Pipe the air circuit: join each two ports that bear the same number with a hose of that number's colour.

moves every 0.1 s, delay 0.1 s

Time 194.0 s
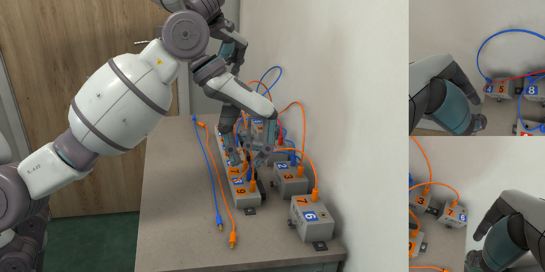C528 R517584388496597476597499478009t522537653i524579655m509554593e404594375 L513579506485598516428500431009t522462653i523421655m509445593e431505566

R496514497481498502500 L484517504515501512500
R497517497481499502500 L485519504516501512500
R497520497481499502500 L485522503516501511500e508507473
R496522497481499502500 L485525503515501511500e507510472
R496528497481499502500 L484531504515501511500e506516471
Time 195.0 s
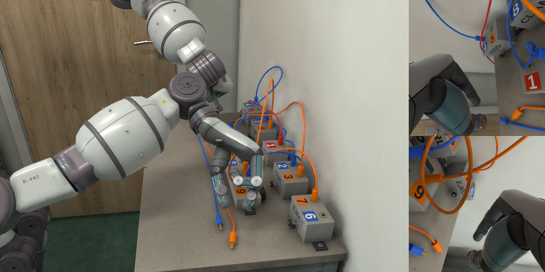C528 R513610382492562422599493484009t522537653i524579655m509554593e396596369 L497609513453565560425507434009t522462653i523421655m509445593e436525539

R499526500494499500500 L496528502e493536491
R498518501 L497519501502501501500e495524496
R500506500500500500500 L500507500
hold
hold
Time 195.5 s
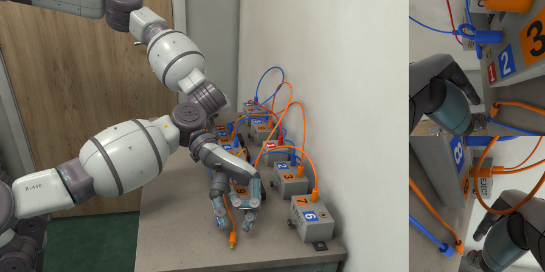C528 R513620382492556417599493485009t522537653i524579655m509554593e395597370 L496619514451560564424508435009t522462653i523421655m509445593e433535536

hold
hold
hold
R499505500497500500500 L500505500
R499511500494500500500 L501510499e497511499
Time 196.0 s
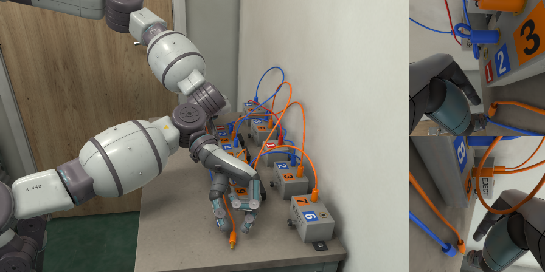C528 R513620382492556417599493485009t522537653i524579655m509554593e395597370 L496619514452560564424508435009t522462653i523421655m509445593e433535536

R499515501492501501500 L500513499e496516499
R500513501493501501500 L501511500499500499500e496514500
R501508501 L501508501e496511500
R500507500498500500500 L500508501e497511500
R499507500 L498507500e498510500
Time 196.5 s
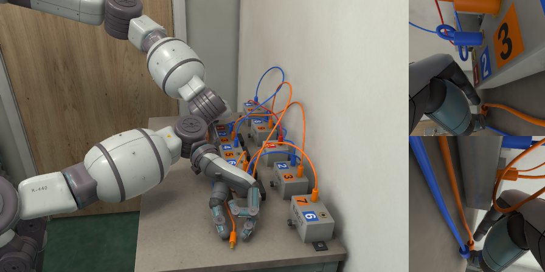C528 R513625382491547412599492485009t522537653i524579655m509554593e395598372 L496624514452561563424508435009t522462653i523421655m509445593e431542535

L499504500e499506500
R500503500 L500503500e499503500
Rt502500501
hold
Rt503502500i500498499m500500499 Lt503498500i501504499m500500498
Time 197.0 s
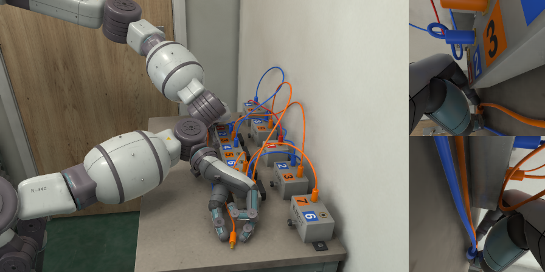C528 R512626382491547412599492485009t519537653i524579655m509554593e395598372 L496625513452561563424508435007t519461652i523421655m509445593e431544535

Rt503506499i501493499m500500497 Lt503495499i501506498m500501496
Rt503510498i501490498m500499496 Lt503492499i501509498
R501503501t503510497i501490497m500500496 Lt503491498i501510498m500500496
R501504501t503509498i502491498m500500496 L500503501t503493498m500500496
Rm500500496 Lt502494498i501509497m500500496
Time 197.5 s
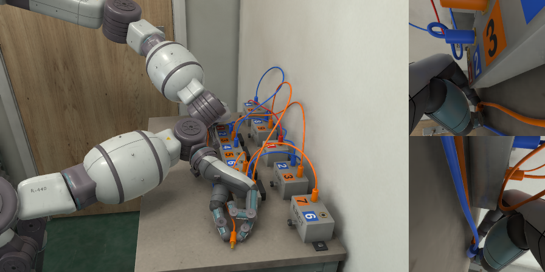C528 R512626382491547412599492485000t520544652i524573654m509554589e395599372 L496625514452561564424508435000t520454651i524425654m509446588e431544535

Ri501492498m500500496 L500503500500500501500m500500496
R501504500i501491497m500500496 Li502509497m500500496
R501502500t503507498m500500496 L500501499m500500496
R501499500 L500497500m500500496e502494503
R501493501m500500496 L500492500i501509498m500500497e504488503
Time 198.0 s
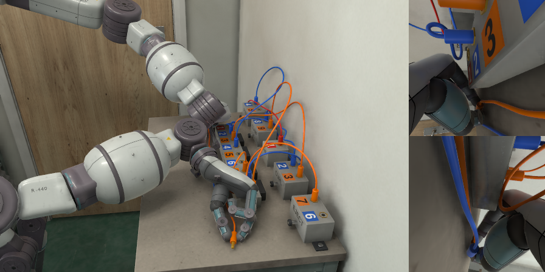C528 R512626382491547412599492485000t519545652i524572654m509554583e395599372 L496625514452560564424508435000t521453651i524425654m509446582e431543535

R501486502 L502485499t501497500i501507499m500499497e505482502
R501481503t502506499i501493498m500501497 L503481497t501499500i500502500e506480500
R500480503t501503499i501496499 L502480497t501500500i500500499m500499500e505479498
R500484503t500501500i500498500m500501500 L501484497t500498500i500502500e504483499
R501489502m500500502 L502489499t500497500m500500502
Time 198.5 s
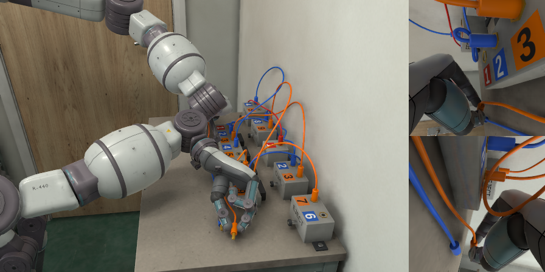C528 R512619383491547412599492485000t521544652i524572654m509555579e397597371 L497618513452560564424508435000t522456652i524426654m509445579e434534535

Rt500502500
Rt501503499i500497499m500500502
Rt501504499 L501498500t500496499i501504499m500500501
Ri500496499m500500501
hold
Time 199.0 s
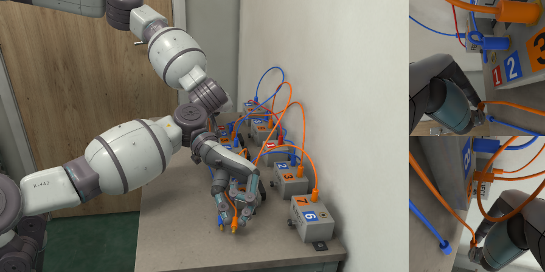C528 R513617384491547412599492485000t521543652i524572654m509555581e397597371 L497616513452560564424508435000t521455652i524426655m509445581e434533535

R499501500 L500501500
R499502499 L500501499
hold
hold
hold
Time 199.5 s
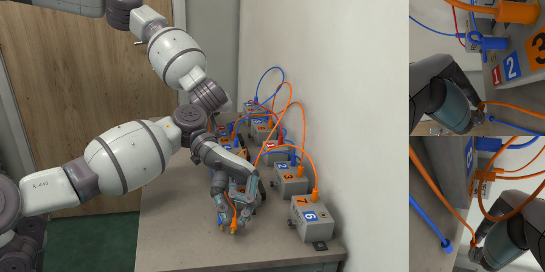C528 R512617383491547412599492485000t521543652i524572654m509555581e397597371 L497616512452560564424508435000t521455652i524426655m509445581e434533535

hold
hold
hold
L500501500
hold
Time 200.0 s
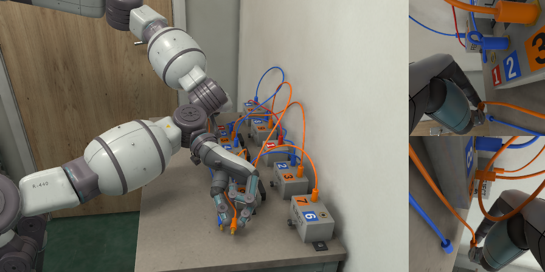C528 R512617383491547412599492485000t521543652i524572654m509555581e397597371 L497616512452560564424508435000t521455652i524426655m509445581e434534535

L497500500500501500500
L491499498500505500500
L484499495500509500500e500491515
L480500493500514500500e500487519
L479501493500518500500e500486520
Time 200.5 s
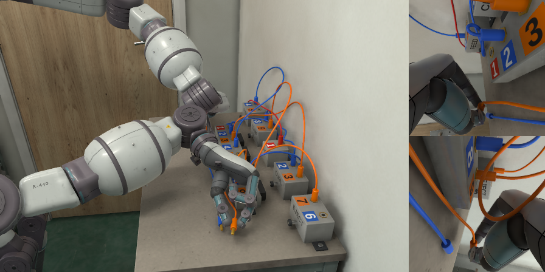C528 R512617383491547412599492485000t521543652i524572654m509555581e397597371 L493616511458560568419508442000t521455652i524426655m509445581e434530540

L479503494501519500500
L482503494502519501500
L483506494504518502500i500504499
L484510495506518502500
L485515494508516502500
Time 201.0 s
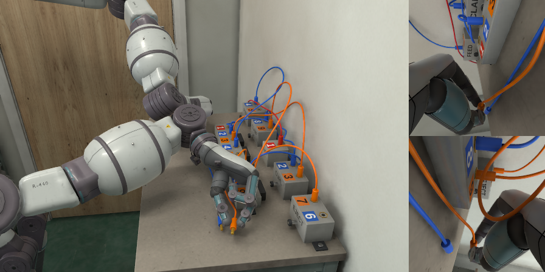C528 R512617383491547412599492485000t521543652i524572654m509555581e397597371 L484618509482557580404509472000t521455652i524427655m509445581e434526546

L487518495509513502500e502503487
L491518496507507502500t500496499e501507485
R500500500 L496514498504503501500e500507490
L499508499
hold
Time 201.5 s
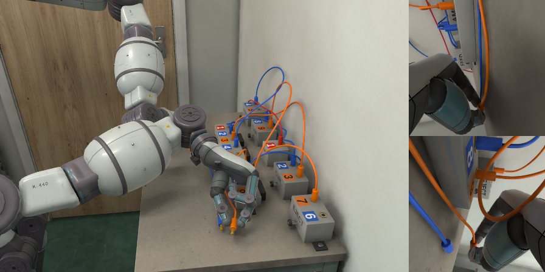C528 R512617383491547412599492485000t521543652i524572654m509555581e397597371 L480625507494547588401508489000t521454652i524426655m509445581e434529541

hold
hold
hold
L500501500500501500500t500498499i500502499
L500501501t500499500i500501500
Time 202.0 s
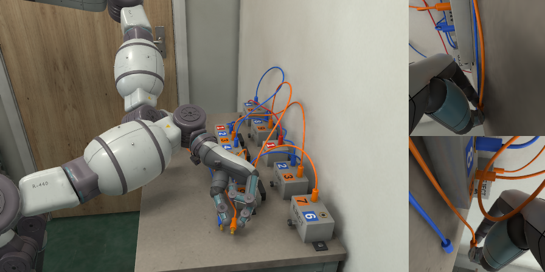C528 R512617383491547412599492485000t521543652i524572654m509555581e397597371 L480625508494547588401508489000t521454652i524426655m509445581e434529541

L500501502t500501500i500499500
L500501503
L499503502t501502500i500499500
L499504501i500499500
Lt501502500i500498500
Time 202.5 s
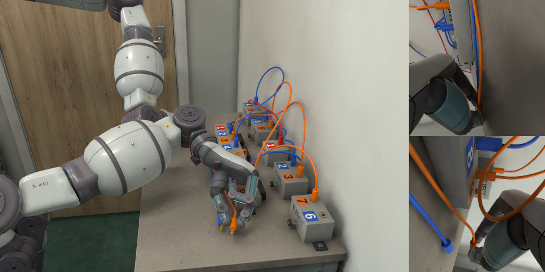C528 R512617383491547412599492485000t521543652i524572654m509555581e397597371 L480626508495547588401508490001t520456652i524425655m509445581e434529542

L500503501t501502500
hold
Lt501503501i500498500
hold
Lt502503501i500501500m500501512
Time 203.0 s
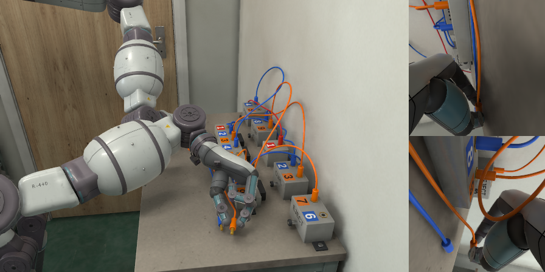C528 R512617383491547412599492485000t521543652i524572654m509555581e397597371 L480626508495547588401509490002t520457652i524424655m509445581e434529542

Lt502498501i500503500
L500503500
Li501504500
Lt502501500i501505500
Lt502497499i501504499m500500499
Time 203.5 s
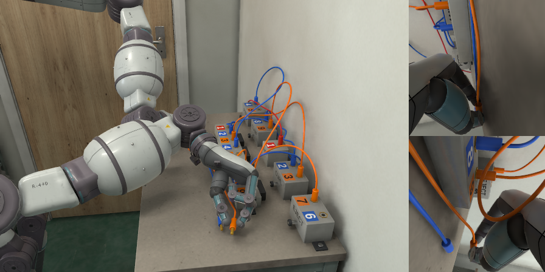C528 R512617383491547412599492485000t521543652i524572654m509555581e397597371 L480626508495547588401509489001t519456653i524424655m509446593e434529542

L500502501t502493498i501508497m500500496
L500499501t503488497i502511496
L500494501i502512496m500500496
L500487499m500500496
L501482497t502494498i501506498m500500496
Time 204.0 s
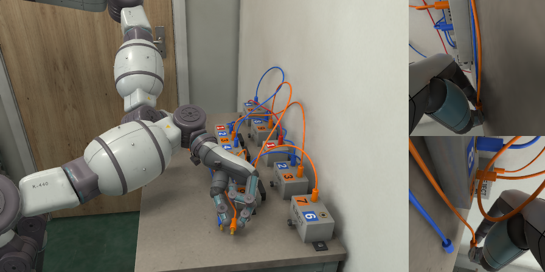C528 R512617383491547412599492485000t521543652i524572654m509555581e397597371 L480625509495547588401508490000t520455653i524427654m509446589e434528543

L500480496t501497499i500503499m500500496e502485500
L500482496m500500496
L501489497t501496499m500500496
L501497499
hold
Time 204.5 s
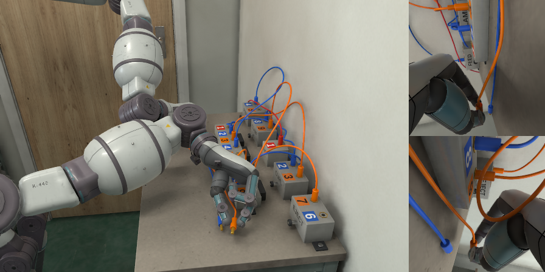C528 R512617383491547412599492485000t521543652i524572654m509555581e397597371 L480617507495547588401508490000t520455653i524427654m509445582e435523543

hold
hold
hold
R500495502501500500500t501504499i501496499 L500495500499500500500t501495499i501504499
R500488504502500500500t501505499i501495499m500500499 L500487501498500500500t501494499i501505499m500499499
R500474508504501499500 L502474502496499499500t501494498m500499498
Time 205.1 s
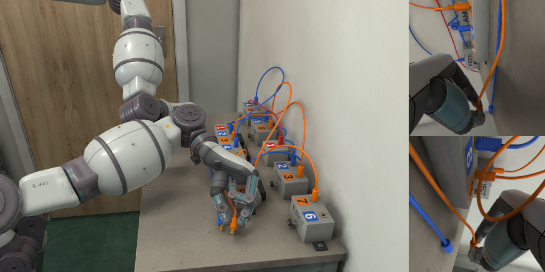C528 R512616384491548413599492485000t521543652i524572654m509555581e397597371 L480616507495548588401508490000t520455653i524427654m509445582e435521544

R499464513506501499500m500500498 L503465503494497499500e500475518
R500453519509501499500t501506499i501494498e515493505 L509455504491496499500t501494498i501506498e498469523
R501449522512501499500t501507498i501493498 L513450505489495498500t501493498i501507498m500500499e496468527
R502449524515501498500t501509497i501492497 L519450507486493497500t501491498i501508498e493472530
R502456526517501498500t501511497i501490497 L522457508484492496500t501490497i501509497e492478530
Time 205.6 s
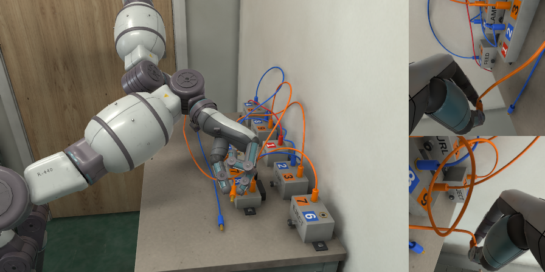C528 R513596392491560421598492483000t521544653i525571655m509555579e404594375 L484596508492560580402509483000t520455653i524427654m509444579e434507556

R503463525517502498500t502512496i502489496m500501499 L524464509483491496500t501488497i501510497e491485529
R503468523518502498500t502513496i502488496 L524470508482491495500t502493498i501506498m500500499e491490527
R503476521518502497500t502514496i502487495 L524476508482492494500t502494499i501505499
R503480520518501497500t502511497i502489497 L524480508483493493500t502494498
R503483519518501497500t502513496i502488496 L523484508483494492500t502493498
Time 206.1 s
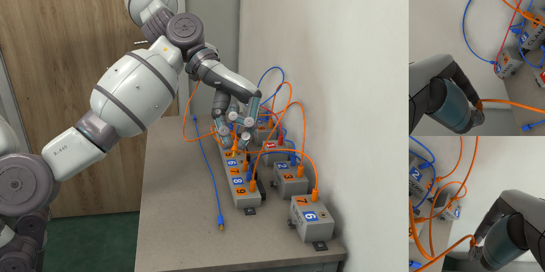C528 R514581405493582443597493479000t521545653i524571654m509556579e411594386 L496581511487582556406509466000t520455653i524427655m509444578e429503570

R503485518519501497500t501508498i501492498 L523487508483494491500t501493498
R503490518519501496500t501505499i500495499 L522490508482495491500e489504525
R503492518519501496500 L522492508482496491500t502492497i501508497e488505524
R503495518519500496500i501495498 L523494509483497490500t502493498i501506498e487507525
R503497518519500496500t501507498i501493498 L523497508483497489500t502492498i501508498e487511524
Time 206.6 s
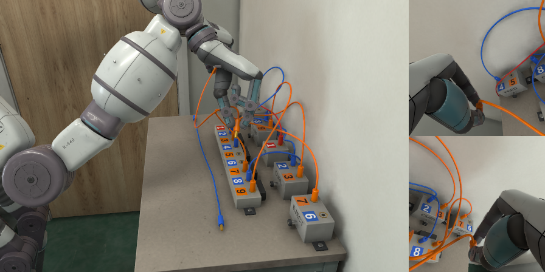C528 R516575416498596473597495476000t521544653i524571655m509556578e412596398 L507575513496596528411510455000t520455653i524427655m509444578e424505582

R503501518519500496500 L523500508483498489500t502490497i501509497
R504502519519500495500 L524502508483498489500t502488497i501510497
R504504520520500495500 L526504509483499489500t502487496i502512496
R503510521520499496500e486512512 L526509509483501489500t502485495i502513496
R503515523519499496500e483512502 L528514510483502488500
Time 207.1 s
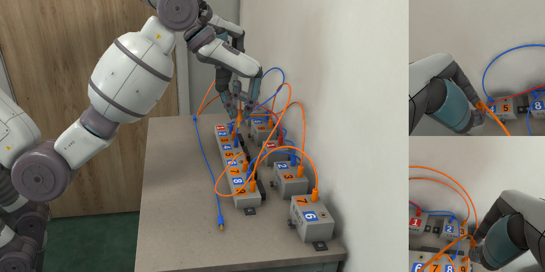C528 R518576427506600508597496474000t520544653i524571655m509556578e408602408 L521575516513599499415511449000t520455653i524428654m509444578e418514592

R504520525519499495500t502508498i501493498e479513494 L530518510483502488500
R504530529519499495500t502510498i501491497e473517497 L531527508483502488500
R504539530518499496500t503511497i502489496e470519494 L532535509484502489500
R502547530515499497500t502513497i502488496e468518494 L527542508487501491500e492535501
R501550527511500497500t502514495i502487495e469517498 L521544507490501493500e494532497
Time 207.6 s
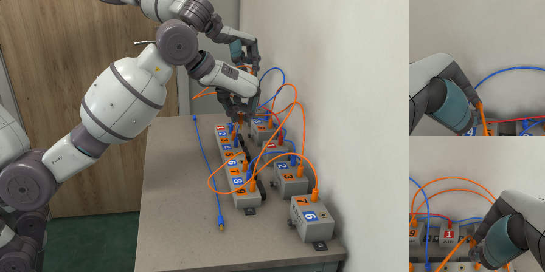C528 R520589442513592538597497475000t521544653i524571655m509556578e396610406 L537587519529591471415511448000t519454653i524427655m509444578e412529597

R500545521507500498500t502516495i502486495e475511490 L513539503e496526495
R499540516e482507487 L506534501e498522493
R499528509t503515495 L502524499e499514494
R499519506t503512496i502488496 L501516499500500499500t503490497i501510497e499509497
R500508503t503511497i502489497 Lt503494499i501506499e499504499
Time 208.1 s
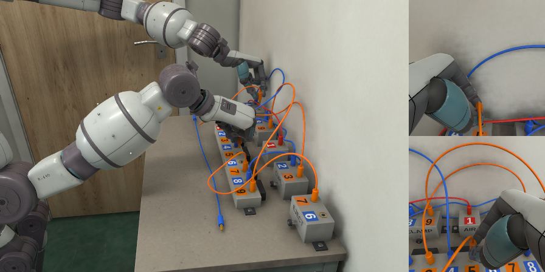C528 R520608451514588545597497475000t520545653i524571655m509556578e387614403 L542602520533588465415512448000t519454653i524427655m509444578e411538594

Rt502506498i501494498 L499505501i501506498
hold
Lt502492498i501507498
hold
hold
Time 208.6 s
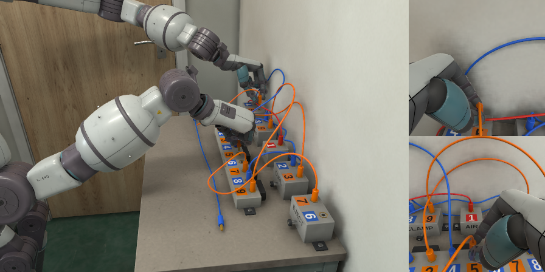C528 R520610452514588545597497475000t521544653i524571655m509556578e387614404 L542604520534587465415512448000t520455653i524427655m509445578e411538594

hold
R501499500 L501500500
hold
hold
hold
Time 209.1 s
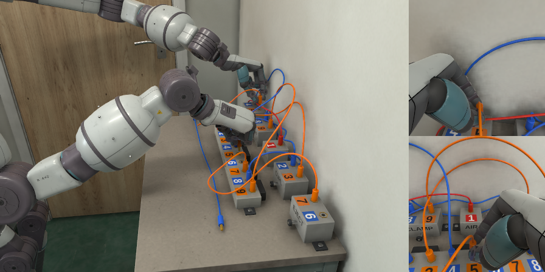C528 R521609452514588545597497475000t521544653i524571655m509556578e387614404 L542604520534588465415512448000t520455653i524427655m509445578e411538594

R500503499502500501500 L500502500497498502500
R500506498503500502500 L499504500495496505500
R500508498 L499506500
R500507498 L500506499
R500506499 L500508500
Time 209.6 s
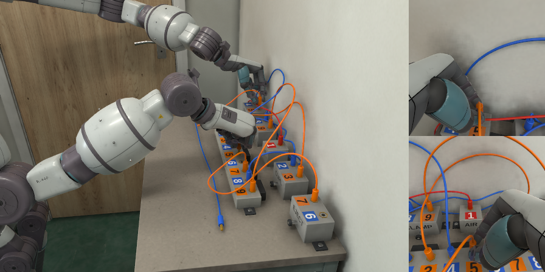C528 R521612451513587548597499475000t521544653i524571655m509556578e386614404 L542605520531587463417506445000t520455653i524427655m509445578e412539593

R500506500 L499508500i501508498
R500504500 L499506500499499500500t502490497i501509497
R500504500t501508498i501493498 L500505500t502488497i502511497
R500504500t501510498i501492498 L500506500t502487496i502512496
R501505501t502511497i502490497 L500507499t502485495i502514495
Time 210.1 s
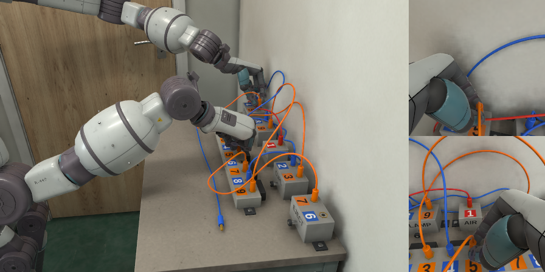C528 R520613451513587548597499475000t521545653i524571655m509556578e386614403 L542607520532587462417506444000t520455653i524428655m509444579e412540593

R501505501t502512496i502488496 L500508499t502484495i502515495
R501506501t502513495i502486495 L500509499t503484495
R501507500t501515495i502485495 L500509500
R501508501 L500508499500500501500
L501507499
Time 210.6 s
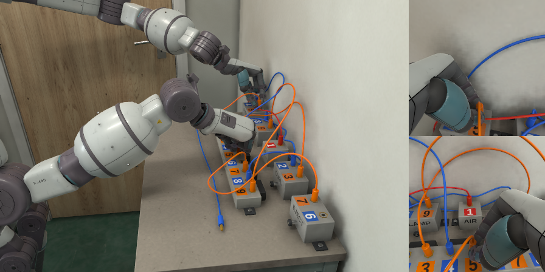C528 R520614451513587548597499475000t521545653i524570655m509556578e385615403 L542608520531587463417506445000t520454653i524428655m509444579e411541592

hold
hold
hold
hold
hold
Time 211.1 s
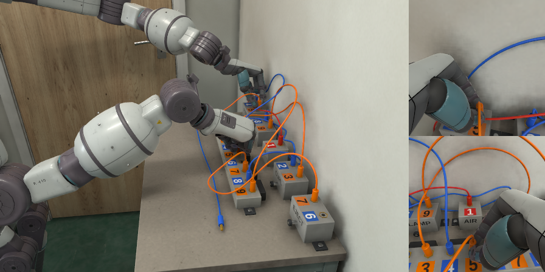C528 R520614451514587548597499475000t521545653i524571655m509556578e385615404 L542608520531587463417506445000t520454653i524428655m509444579e412541592

R502502502t502511497i502489497 L501502499e501497500
R502500503t500504499i500496499 L502499499499499500500t502489496i502510496m500500502
R502499504t500499500i500501500 L503498498499495500500t501499499i500502499m500501504
R502498504 L503497498499492500500t501505500i499496500m500501512
Ri500501500 L502497498500493500500t501506500i499495500m500501508
Rt501500500 Lt502505500i499495500m500500506
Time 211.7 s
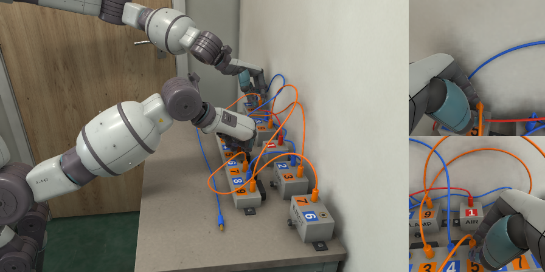C528 R521614452513587548597499475001t520543653i524572655m509556578e386614404 L543607520533587464421506439002t520458653i524426655m509446586e413541590

Rt502498500i500503500 Lt502504500i500498500m500499506
Rt502497499i499504499 Lt501501500m499499506
Ri499503499 Lm499499507
Ri500501500 Lt500499500
Ri500501500m500499502 L500502500m500501499
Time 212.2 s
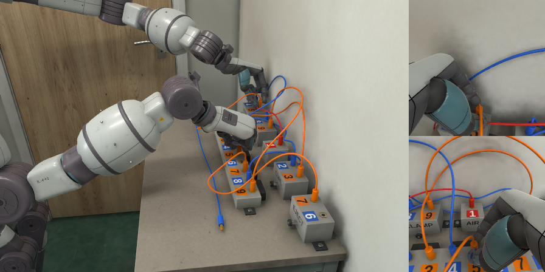C528 R521613452513587548597499475006t521540652i524576654m509556578e386614404 L543607520534587465422506438007t522462653i524423655m508445596e413541590

R500502499t500500501m500501505 L500503500
Ri500501500m500500506
Rt500500501m500499510 Lm501500498
R500501500 Lm501500498
Rm499500504
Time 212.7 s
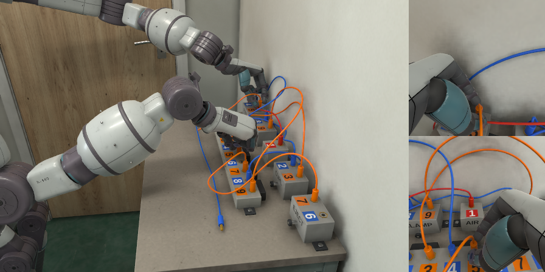C528 R521614452513587548597499475006t521540653i524577655m509555587e386614404 L543607520534587465422506438007t522461653i524423655m508445594e413541590

Rm499500503 Lm500501498
R500501501t500503500i500498500m500500503 Lt500497500i500502500m500501499
Rt500505500i500496500 L500501499t499496500i500504500m500501500
R500501502 Lt499496500
Rt500499500i500496500 L500502499t499501500i500504500
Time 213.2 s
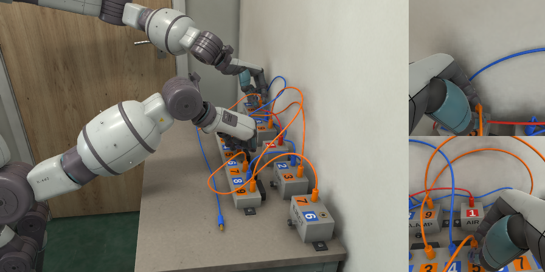C528 R521614452513587548597499475001t521542653i524574655m509555593e386614404 L543607519534587465422506438002t521459653i524426655m509446593e413541590

R500501500i500496500 L500502500t500502500i500504500
Rt501506499i501496499 L499502500t501495499i501503499
Rt502517495i502487495m500500497 L499502501t502484496i502512496m500500497
R500502499t503526491i504479491m500499496 L499503501t503474491i504521491m500501496
R500504499t503527490i505476490 L499505501t502473490i504524490
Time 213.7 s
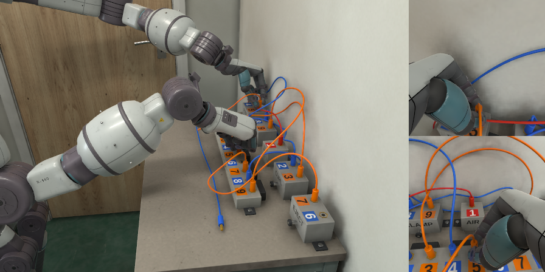C528 R521614452513587548597499475000t522544653i524571654m509555590e386614404 L543608520534587465422506438000t522457653i525429654m509446591e413541590

R500507499m500500496 L499508500m500500496
R500509500m500500496 L500511500m500500496
R502511501i495477489m500500496 L500514501m500500496
R503513502t503524491m500500496 L501517501m500500496
R503515502 L501518501e500505499
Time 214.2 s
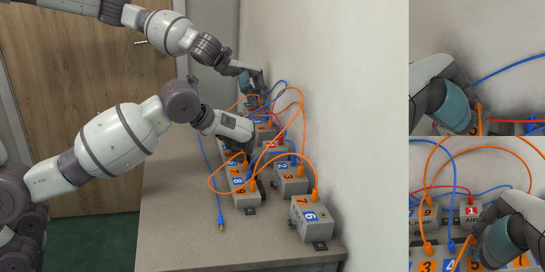C528 R520615452514587548597499475000t520546652i525571654m509554584e385615404 L542608519535587465422507438000t521455652i524429654m508445586e413542589

R502517501t505525491m500500496 L501519501m501500496e500505499
hold
Rm500500497 Lt503475491m500500496
hold
Ri504476490m500501498 Lm500499497
hold
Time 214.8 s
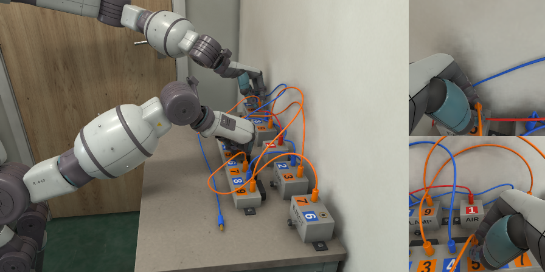C528 R520616452514586548597499475000t521546652i526572654m509555579e385615404 L542610519535587465422507438000t521455652i525429654m508445581e413543589

hold
R503509501 L501510501
R502505501 L501506500
R502501501 L501502500
R501498501 L501499500
R501500501 L501500500
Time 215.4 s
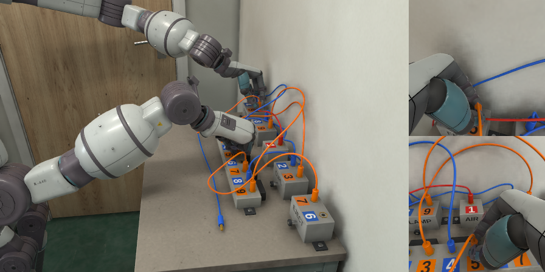C528 R520616452513587548597499475000t521546653i528572655m509555579e385615404 L542609519534587465422506438000t521455653i525429654m509444580e413543590

R501503501 L500503500
hold
hold
hold
Rt503515495i500485494 L499503500t504476491i504523490
Rt501503499i500497499 L498503500t502486495i502513495m500501503
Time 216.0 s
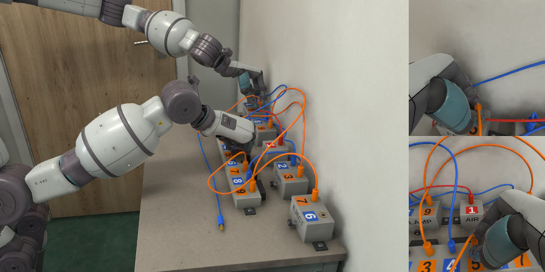C528 R520616452513587548597499475000t521546653i528572655m509555579e385615404 L542609519534587465422506438000t521455653i525429654m509444580e413542590

Rt500499500i500501500 Lt501500499i500499499m500501505
R500502499 Lt501507500i499493500m500501507
R499498497i500501500 L498499501t501508501i499492501m500500506
R499491495t500500499i500501500 L498494502t501508501i499493501m500500505
R497479489t500497500i500504500 L497486504t501506501m500500506e498490508
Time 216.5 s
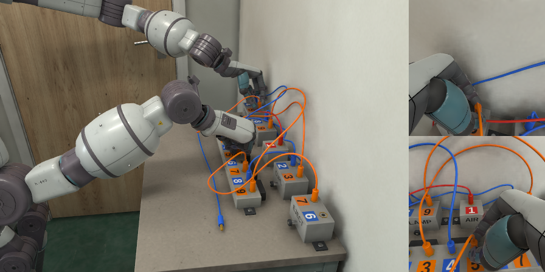C528 R520615451513587548597499475001t520544653i527574655m509555579e385615404 L542608519534587466422506438008t521461653i524422655m509445587e412542591

R496468483499500501500t500494500i498505500m500499506 L496477506t500502500m500500507e497485511
R494459476495499501500t501494501m500500507 L493469508t500499500i500501500m500500505e495482515
R493455472492498502500i497502500m500501509 L491467509m500500502e493483516
R492456467488498503500m500500508 L490468512m500500499e491483519
R492457466485498504500m500499506 L489468514499501500500i500501500e489483520
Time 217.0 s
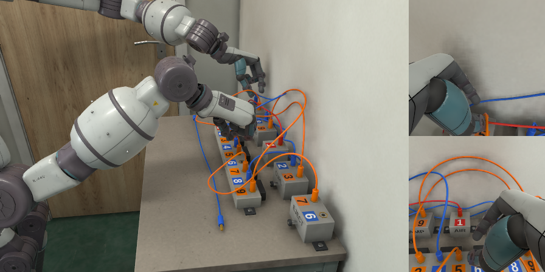C528 R518597440512590541597498476009t521538653i525579655m509555587e393609394 L539595523534587465422506438010t522464653i523420655m509445594e410534598

R492465466483497504500i499500500m500499504 L489474518499502501500e487484520
R492471469481497504500 L490479519e487487519
R493479472480497504500 L491486519500502501500e488490517
R494485476480497504500m500500501 L492492518500503501500e488493515
R496488479480497503500 L494493517499503501500e488494514
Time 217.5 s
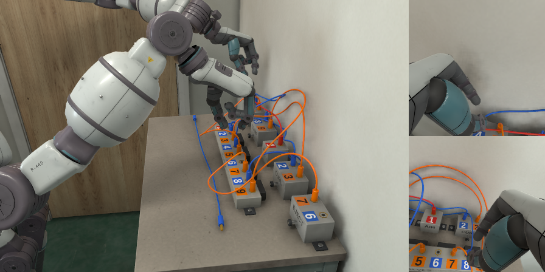C528 R513582423505599512598497481009t521537653i523579655m509554592e403597380 L533584532533587464420505440010t522463653i523421655m509445593e404528607

R496492481480497502500 L495497518499503501500e488495513
R495497482480497502500 L494502518499503501500
R495497483480497502500 L496501518500503501500
R495499485480497502500 L496503517500503501500
R496503486481497502500 L496507518499503501500
